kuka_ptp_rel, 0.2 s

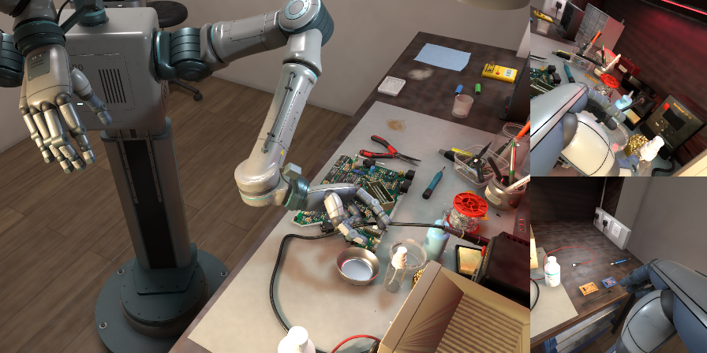R joints 147 19 69 95 90 68 -115, 507 102 317, 6 36 -93, 100 -2 6, 93, tips 15 -10 122, 21 103 119, 4 105 123, -13 105 119, -28 101 98. L joints 147 59 8 113 3 113 -12, 516 537 99, 73 57 -37, 62 -78 1, 46, tips 15 -17 122, 24 -80 123, 6 -77 123, -9 -32 79, -18 -32 71. Torso joints 732. Camera 1054 306 694, -76 6 -65, 7 100 0

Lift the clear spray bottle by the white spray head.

R: PTP_REL {A1 -0.03, A2 -0.03, A3 0.00, A4 -0.05, A5 0.00, A6 0.00, A7 -0.02}
L: PTP_REL {A1 -0.06, A2 0.00, A3 0.04, A4 -0.04, A5 0.01, A6 -0.03, A7 0.00}
L: GRIP(44.1)
L: SET_thumb({thumb_x 0.4, thumb_y -1.6, thumb_z 0.1})
